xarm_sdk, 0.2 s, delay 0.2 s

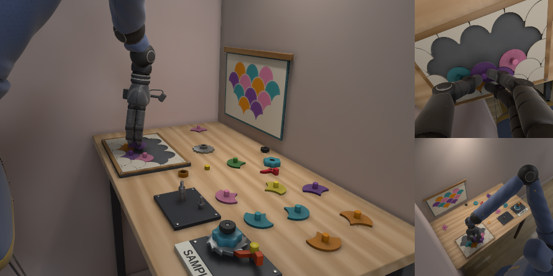R 543 105 58, -14 1 -99, -44 -90 5, 5, tips 0 -15 176, 15 14 178, -15 12 177. Base. Camera 224 -878 395, 49 81 -32, 86 -51 2
arm.set_servo_cartesian([542.6, 105.3, 58.3, 177.0, 7.4, -26.7])
arm.set_gripper_position(30)
arm.move_thumb(0.0, -14.8, 175.8)
arm.move_index(15.2, 14.3, 178.1)
arm.move_middle(-15.2, 11.7, 177.0)
base.move(0.0, 0.0, 0.0)

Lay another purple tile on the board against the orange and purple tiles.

arm.set_servo_cartesian([540.3, 105.8, 49.8, 177.0, 7.6, -25.4])
arm.set_gripper_position(0)
arm.move_thumb(0.0, -12.4, 174.9)
arm.move_index(15.2, 10.6, 176.9)
arm.move_middle(-15.2, 11.6, 177.1)
